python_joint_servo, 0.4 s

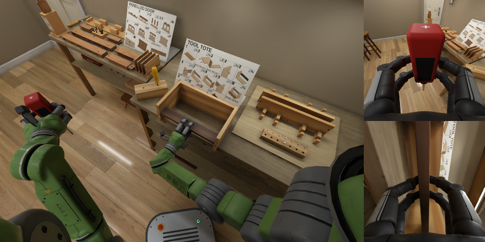R joints -42 -1 31 34 -63 -99 146, 551 -107 850, 77 -64 0, 0 0 100, 9, tips 19 -12 146, 18 12 146, -18 12 145, -18 -12 146. L joints 25 -31 40 128 22 -79 113, 486 385 1115, 85 39 -35, 42 -91 1, 35, tips 19 25 146, 18 -26 145, -18 -25 145, -18 25 146. Torso joints 725. Base. Camera 103 -8 1559, 55 -8 -83, -13 -99 0
right.servo_j([-0.735, -0.013, 0.539, 0.601, -1.097, -1.736, 2.551])
right.gripper.move(0.009)
right.move_thumb(0.019, -0.012, 0.146)
right.move_index(0.018, 0.012, 0.146)
right.move_middle(-0.018, 0.012, 0.145)
right.move_ring(-0.018, -0.012, 0.146)
left.servo_j([0.430, -0.546, 0.698, 2.235, 0.391, -1.386, 1.978])
left.gripper.move(0.035)
left.move_thumb(0.019, 0.025, 0.146)
left.move_index(0.018, -0.026, 0.145)
left.move_middle(-0.018, -0.025, 0.145)
left.move_ring(-0.018, 0.025, 0.146)
torso.move(0.725)
base.move(0.000, 0.000, 0.000)

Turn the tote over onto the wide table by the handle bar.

right.servo_j([-0.730, -0.005, 0.530, 0.595, -1.104, -1.735, 2.560])
right.gripper.move(0.010)
right.move_thumb(0.018, -0.014, 0.146)
right.move_index(0.018, 0.014, 0.146)
right.move_middle(-0.018, 0.014, 0.145)
right.move_ring(-0.018, -0.014, 0.146)
left.servo_j([0.430, -0.546, 0.701, 2.234, 0.391, -1.389, 1.980])
left.gripper.move(0.020)
left.move_thumb(0.019, -0.013, 0.125)
left.move_index(0.017, 0.025, 0.113)
left.move_middle(-0.019, 0.025, 0.114)
left.move_ring(-0.019, -0.025, 0.115)
